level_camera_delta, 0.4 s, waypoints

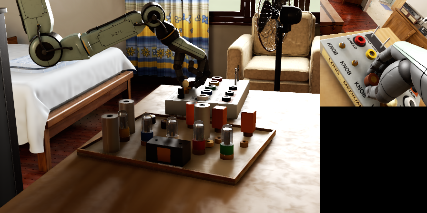R 95 365 1517, 0 100 4, 99 -1 15, 23, tips 18 32 149, 31 75 150, 7 72 149, -13 52 67. Camera 433, -1 28 96, 100 2 0

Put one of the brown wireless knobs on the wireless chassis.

R499485500497500500505t500497500i500504500m500505500r500500500
